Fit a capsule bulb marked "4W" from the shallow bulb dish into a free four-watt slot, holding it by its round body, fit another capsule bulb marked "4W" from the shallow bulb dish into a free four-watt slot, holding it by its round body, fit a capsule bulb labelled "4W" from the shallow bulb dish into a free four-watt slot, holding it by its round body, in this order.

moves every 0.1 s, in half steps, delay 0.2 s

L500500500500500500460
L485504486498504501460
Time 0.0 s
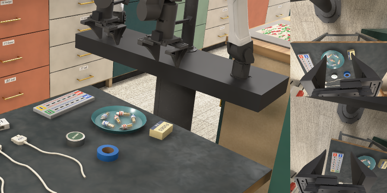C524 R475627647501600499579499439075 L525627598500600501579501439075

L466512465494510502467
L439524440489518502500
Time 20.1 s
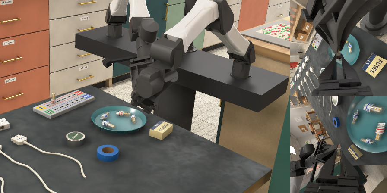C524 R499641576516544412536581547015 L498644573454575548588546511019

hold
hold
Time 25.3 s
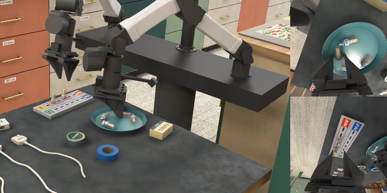C524 R440649608493595470589492456032 L490670587498600501493501400034

hold
hold
L508524497501500497500
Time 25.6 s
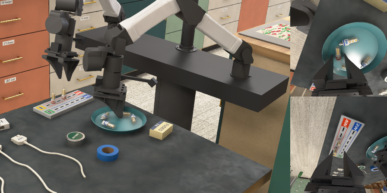C524 R440650608493595470589492456032 L490670587498600502492502400030

hold
L509524496501500497494
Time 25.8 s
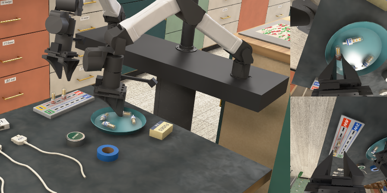C524 R440649608493595470589492456032 L490670587497600502492502400015

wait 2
L502470496500498500500
L497424495501492502500
L497410499509462506500
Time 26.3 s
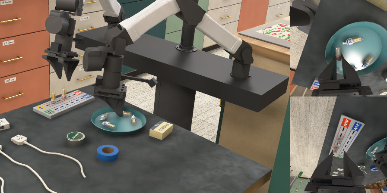C524 R440649608493595470589492456032 L490670588497600502492502400015

R501476494496502501500 L491420501518428512500
R518462483488514496500 L487436502526406514500
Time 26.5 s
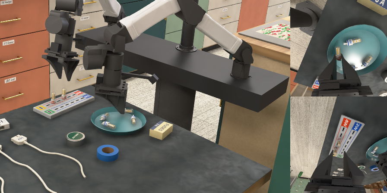C524 R440649608493595470589492456032 L491666588501600505496505400015

R536446471479532490500 L481448501531402510500
R563440457466550482500 L478452500535402505500
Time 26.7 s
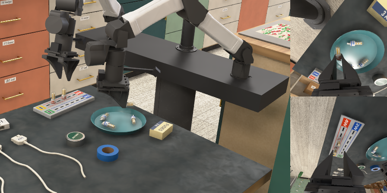C524 R440649608493595470589492455032 L492662589497599511521512403015

R584444453456560474500 L476454497537402501500
R597450454451564463500 L476458490541402496500
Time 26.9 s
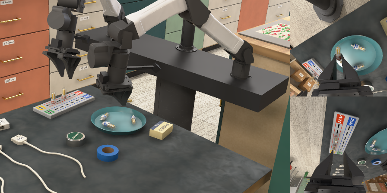C524 R443645605493593464582485445032 L491659590491598520550522416015

R598452460449564457500 L477462484543404492500
R596454466450560452500 L476464475546406490500
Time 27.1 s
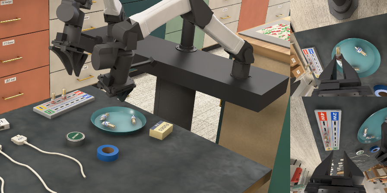C524 R451641601492588453568470433032 L489656590484595528573530439015

R591456470452554448500 L478470471549408486500
R582464468456544450500 L479474466550416485500
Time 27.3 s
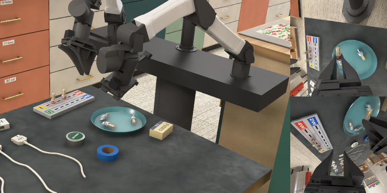C524 R460638597493580441547451427032 L487652588477591535588535469015

R575476464462536455500 L482480466549424483500
R557494463474522469500 L487488467544438487500
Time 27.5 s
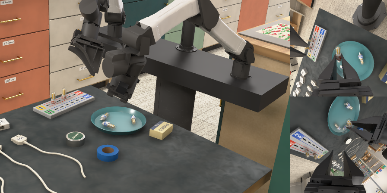C524 R468635594495572431525434429032 L484649586469586540594534501015

R538504464485512481500 L492492471537450487500
R519512475492506491500 L496500481526470492500
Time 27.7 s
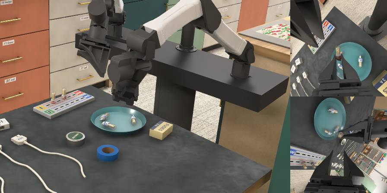C524 R476633590497564423506424436032 L482646582462581545591526532015

hold
hold
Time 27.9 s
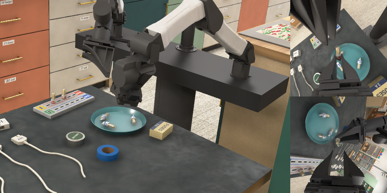C524 R478633588497561421503421439032 L482645580459578547588520544015

hold
R511514495501502502500
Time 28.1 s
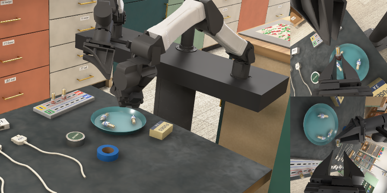C524 R478633587497561421502421439032 L482646580459577548587519545015

R517518493501504502500
R520520491
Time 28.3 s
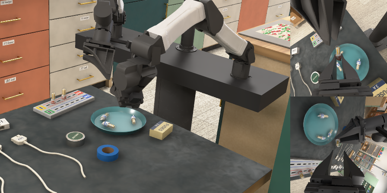C524 R478633587497561421502421439032 L482646580459577548587519545015

R518518488
R513516484498502501500
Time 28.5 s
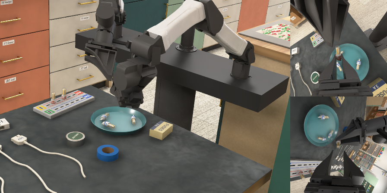C524 R480635587496561421502421438032 L482646580459577548587519545015

R513514479
R511510478
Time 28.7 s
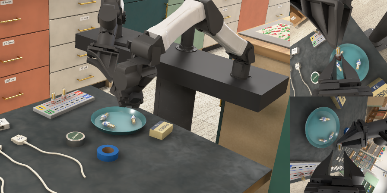C524 R481637586495562422502422438032 L482645580459577548587519545015

R510510479497502499500
R508508480
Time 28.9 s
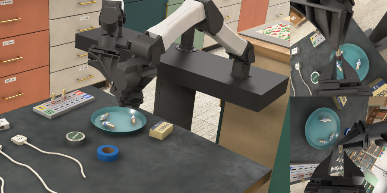C524 R482639585495562422503422438032 L482645580459577548587519545015

R505506482
hold
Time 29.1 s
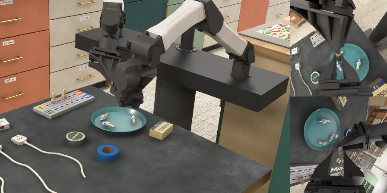C524 R482639584495562422502422438032 L482645580459577548587519545015

hold
hold
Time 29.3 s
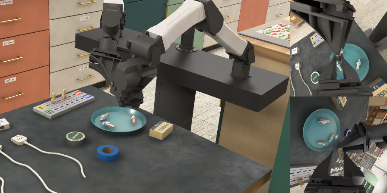C524 R483640584495562422502422438032 L482645580459577548587519545015

R503500491497502499478
hold
hold
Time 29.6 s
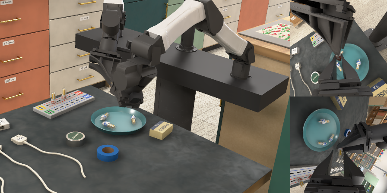C524 R483640584495562422502422438032 L482645580459577548587519545015

hold
hold
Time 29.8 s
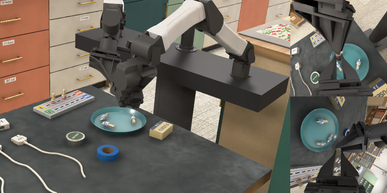C524 R483639583494561421502421439015 L482645580459577548587519545015

R502506496501500502494
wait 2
L499504498503498501519
hold
L501504497
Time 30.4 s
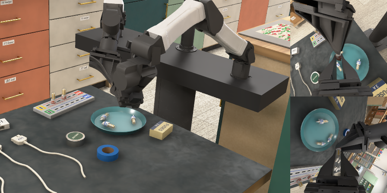C524 R483639583494561421502421439015 L482645580459577548587519545015

hold
hold
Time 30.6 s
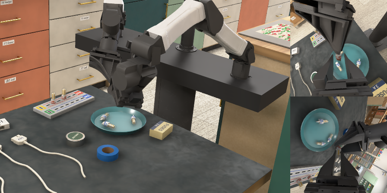C524 R483639583494561421502421439015 L482645580459577548587519545034

L501506497502498499500
L505504494502500499500
L518494476499500498500
R500504500 L532480454493500500500
R484496518507496507500 L548476438479500502500
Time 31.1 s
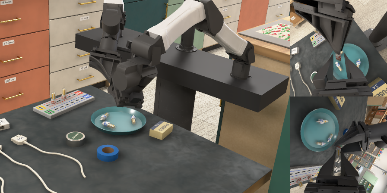C524 R483639583494561421502421439015 L483645579459578548588519545034

R463490542517490518500 L559480438467500501500
R436496566533480534500 L557478452463500503500
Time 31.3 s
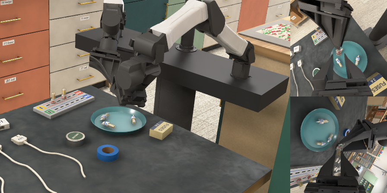C524 R482639583494561421502421439015 L485643575458579546587521544034

R409504579543470546500 L545472467466500504500
R397512583553458549500 L528476481
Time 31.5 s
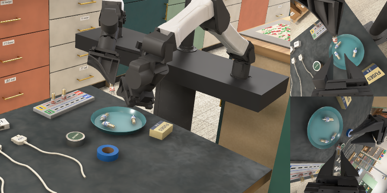C524 R479640587493566425510426434015 L491643569459583537587525542034

R395508581553452546500
R404510580553448539500
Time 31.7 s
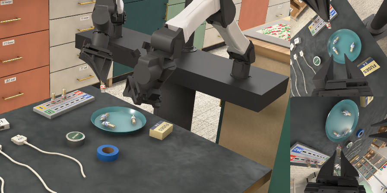C524 R468644598489579440533446422015 L495641567458586529587529539034

R412530584555448531500
R426556580552456520500
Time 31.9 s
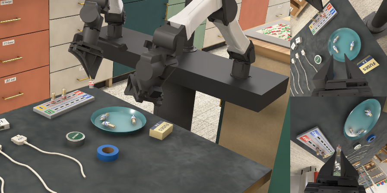C524 R461643604487585448547460422015 L495642567458586530587529540034

R444570567542468512500
R466568545526480506500
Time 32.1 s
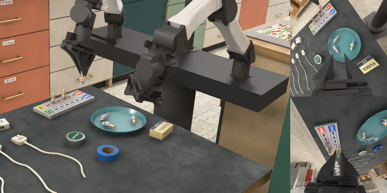C524 R453646611486591461563478426015 L495642568458586530587528540034

R478554525515490504500
R487536513
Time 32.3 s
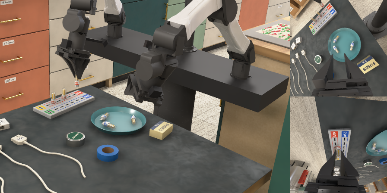C524 R449652617486595471571489430015 L495642568458586530587528540034

L499480488
hold
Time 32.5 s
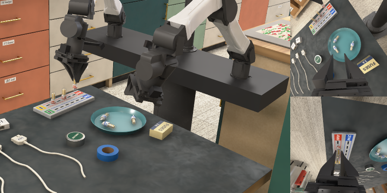C524 R447655618486595473572491432015 L495642568458586530587528540034

hold
R494520509504498502500
R493522507504496502500
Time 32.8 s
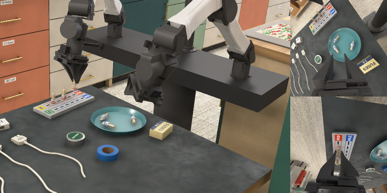C524 R447656618486595473573491432015 L495642568458586530587528540034

R492522506506494501500
R492520506
